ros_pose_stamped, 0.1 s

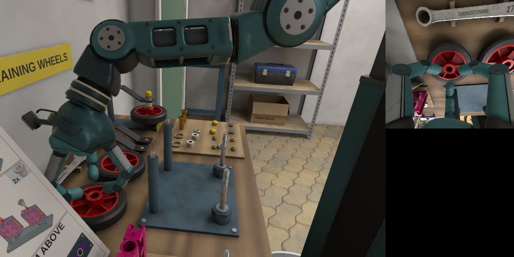R 586 -162 38, 0 0 -100, -94 -34 0, 38, tips 0 -28 137, 23 13 136, -24 14 136. Base. Camera 615 217 329, -46 -78 -43, -87 49 4
pose: {position: {x: 0.5857, y: -0.1615, z: 0.0385}, orientation: {x: -0.819, y: 0.574, z: 0.000, w: 0.000}}
gripper: {position: 0.0379}
thumb: {thumb_x: 0.0000, thumb_y: -0.0275, thumb_z: 0.1369}
index: {index_x: 0.0231, index_y: 0.0133, index_z: 0.1360}
middle: {middle_x: -0.0239, middle_y: 0.0138, middle_z: 0.1361}
base: {forward: 0.0000, left: 0.0000, turn_left: 0.000}

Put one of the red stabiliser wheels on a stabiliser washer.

pose: {position: {x: 0.5846, y: -0.1608, z: 0.0215}, orientation: {x: -0.822, y: 0.570, z: 0.001, w: 0.000}}
gripper: {position: 0.0383}
thumb: {thumb_x: 0.0000, thumb_y: -0.0275, thumb_z: 0.1368}
index: {index_x: 0.0230, index_y: 0.0137, index_z: 0.1360}
middle: {middle_x: -0.0241, middle_y: 0.0138, middle_z: 0.1361}
base: {forward: 0.0002, left: 0.0000, turn_left: 0.000}
